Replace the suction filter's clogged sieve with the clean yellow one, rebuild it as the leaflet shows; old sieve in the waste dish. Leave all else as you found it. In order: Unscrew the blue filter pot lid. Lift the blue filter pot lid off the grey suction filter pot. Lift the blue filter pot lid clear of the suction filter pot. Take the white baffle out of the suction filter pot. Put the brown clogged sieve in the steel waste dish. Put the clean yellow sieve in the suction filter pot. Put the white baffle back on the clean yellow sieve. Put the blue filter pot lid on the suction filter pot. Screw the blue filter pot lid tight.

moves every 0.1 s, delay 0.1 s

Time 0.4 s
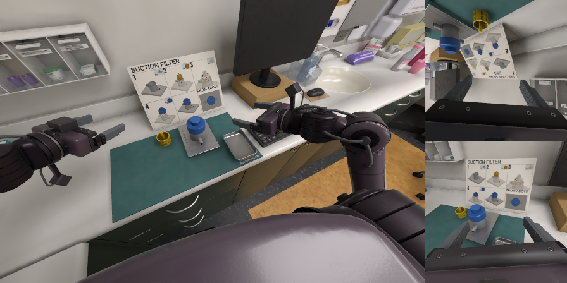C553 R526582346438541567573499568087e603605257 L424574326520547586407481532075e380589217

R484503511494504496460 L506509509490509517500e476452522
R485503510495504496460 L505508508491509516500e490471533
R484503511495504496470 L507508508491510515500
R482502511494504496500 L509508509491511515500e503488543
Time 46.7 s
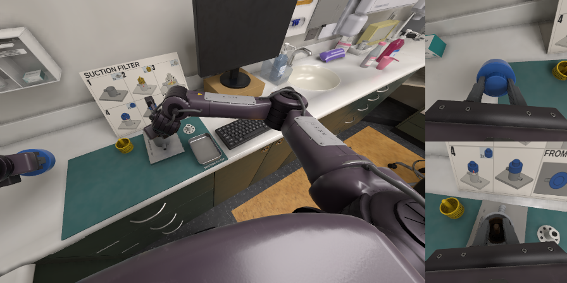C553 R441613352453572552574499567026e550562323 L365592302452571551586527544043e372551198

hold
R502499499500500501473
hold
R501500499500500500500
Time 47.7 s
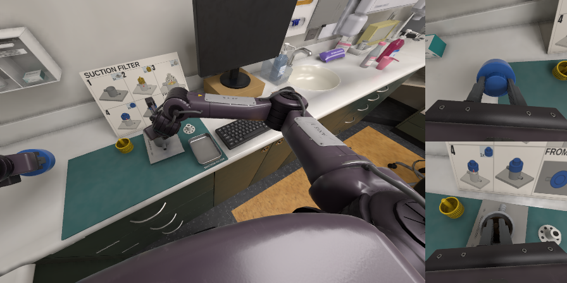C553 R441613352453572552574500567010e550562322 L365592302452571551586527544043e372551198

R502480500
R501470499
R501464498
R502463498
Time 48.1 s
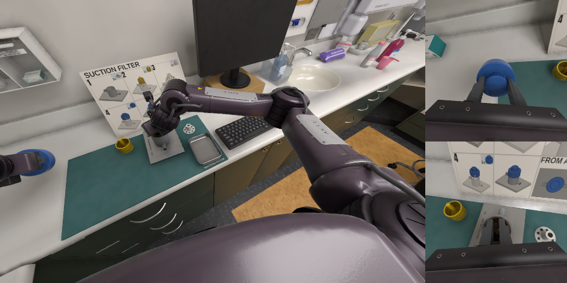C553 R441602352453571552574500568010e549557323 L365592302452571551586527544043e372551198

R503465498
R506469498500501500500
R511475498e503480502
R517483497500502500500e510476501
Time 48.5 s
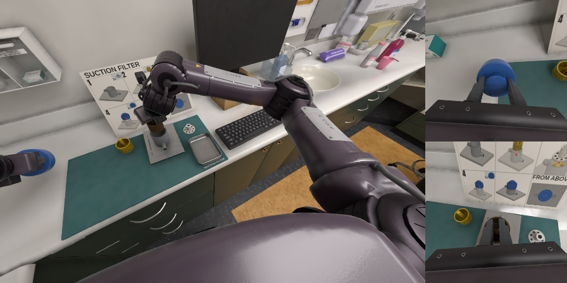C553 R443590352453571552574500567010e549550324 L365592302452571551586527544043e372551198

R524490495500503500500e516480500
R532501493500504500500e523480499
R541512492500505500500e530485498
R546518491500506500500e534495497
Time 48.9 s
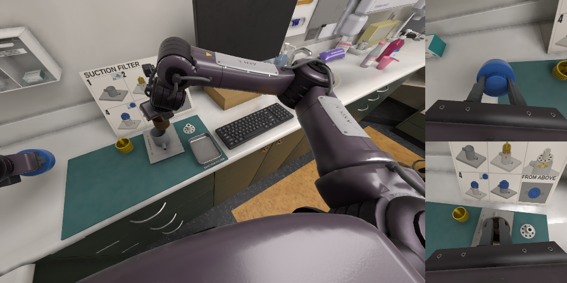C553 R454588350456571555578500563010e560541323 L365592302452571551586527544043e372551198

R548523490500506500500e535498495
R549524489500506500500e536500493
R548523490500506500500e535506492
R544524490499505499500
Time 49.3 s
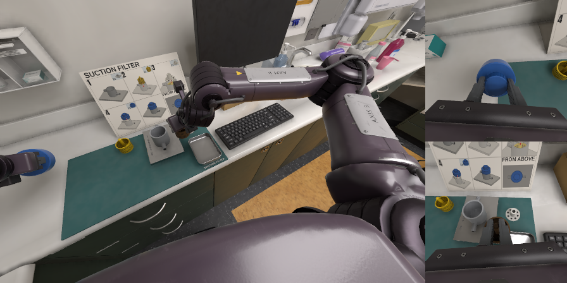C553 R474598345461571559583500556010e576542320 L365592302452571551586527544043e372551198

R539524491499504499500
R528519494500503500500
R518514496
R509507498
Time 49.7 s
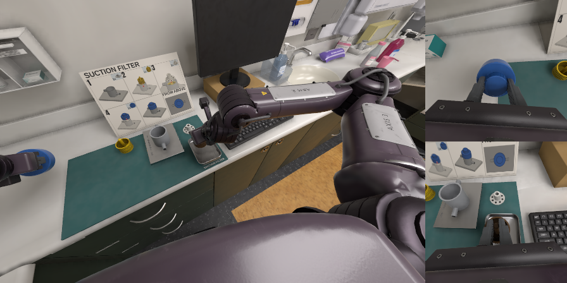C553 R489608342464571560586500551010e586547316 L364592302452571551586527544043e372551198

hold
hold
hold
R501499499
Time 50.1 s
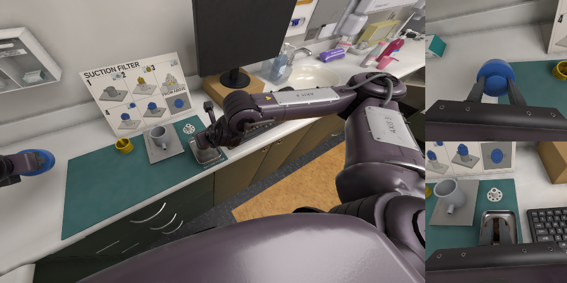C553 R490608342464571560586500551010e587547315 L364592302452571551586527544043e372551198

R501503499
R501509499
R501514499
R501518499
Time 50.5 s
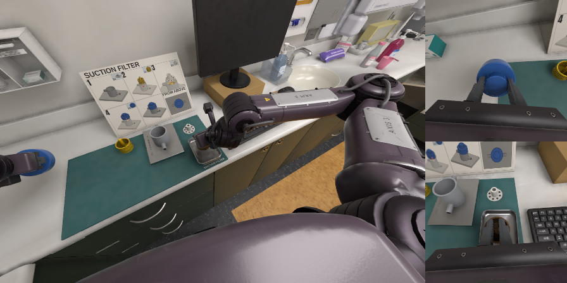C553 R490612342464572560586500551010e587549315 L364592302452571551586527544043e372551198

R501517499
R501513499
R501507499500500500523
hold
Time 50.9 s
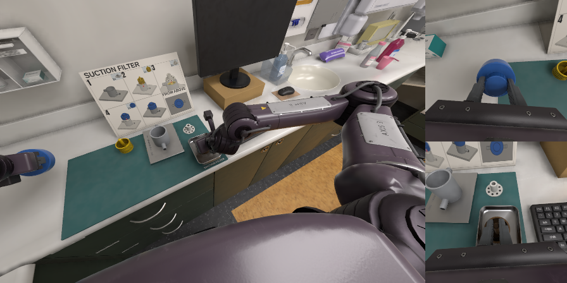C553 R490618342465572560586500551010e588553315 L364592302452571551586527544043e372551198

R501500499
hold
hold
hold
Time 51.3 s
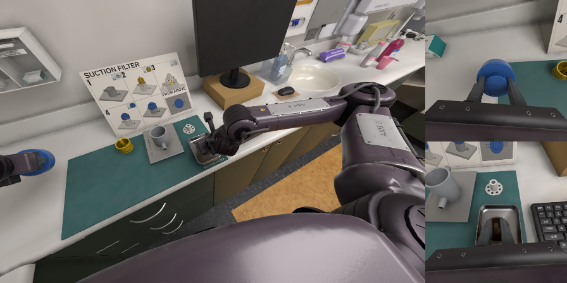C553 R490618342465572560586499551033e588553315 L364592302452571551586527544043e372551198

hold
hold
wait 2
R501491500
R501482500
